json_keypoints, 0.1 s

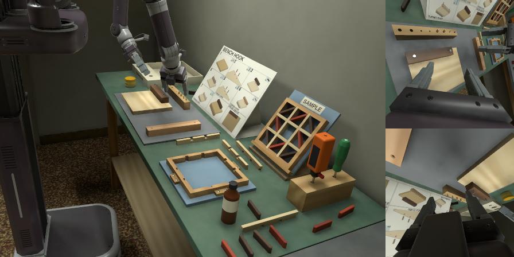R 489 8 133, 26 42 -87, -85 52 0, 75. L 389 212 152, 44 -55 -71, -31 -84 45, 75. Base. Camera 163 -1286 637, 27 85 -45, 96 -27 6
{"right": {"points": [458.6, -41.9, 237.0, 529.8, -16.4, 132.5, 448.7, 33.2, 132.6]}, "left": {"points": [336.7, 277.2, 237.8, 374.7, 172.1, 173.5, 403.7, 251.3, 130.7]}, "base": [0.0, 0.0, 0.000]}

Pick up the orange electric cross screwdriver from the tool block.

{"right": {"points": [458.3, -43.0, 237.2, 529.5, -17.4, 132.6, 448.4, 32.2, 132.8]}, "left": {"points": [336.4, 276.2, 238.2, 374.3, 171.1, 173.8, 403.3, 250.3, 131.0]}, "base": [10.8, -59.4, 0.033]}
